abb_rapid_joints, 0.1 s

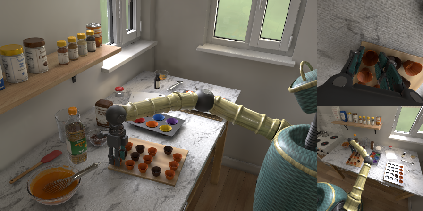R joints 102 -6 91 65 101 95 -124, 759 314 48, 1 0 -100, 27 -96 0, 40. Torso joints 435. Base. Camera 18 1096 913, 49 -73 -48, -82 -57 4
MoveAbsJ [102.1,-6.3,91.0,64.5,100.6,94.7,-124.2], vmax, fine, tool0;
g_MoveTo 40.2;
Set_torso [435.4];
Set_base [0.0,0.0,0.0];

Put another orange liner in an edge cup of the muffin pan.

MoveAbsJ [102.1,-6.3,91.1,64.5,100.8,94.8,-124.2], vmax, fine, tool0;
g_MoveTo 37.1;
Set_base [0.1,0.0,0.0];
